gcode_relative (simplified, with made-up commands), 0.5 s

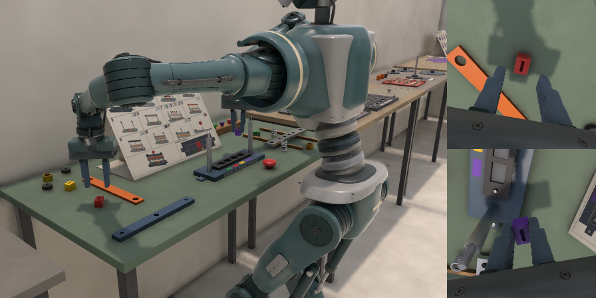R 366 -94 101, 0 0 -100, 90 44 0, 19. L 415 447 68, -1 0 -100, 73 68 -1, 40. Base. Camera -470 994 502, 60 -73 -33, -77 -64 0

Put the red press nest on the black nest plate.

T1 G91 G1 X-37.3 Y41.2 Z-21.6 A-0.3 B-0.1 C-20.4 S0.3
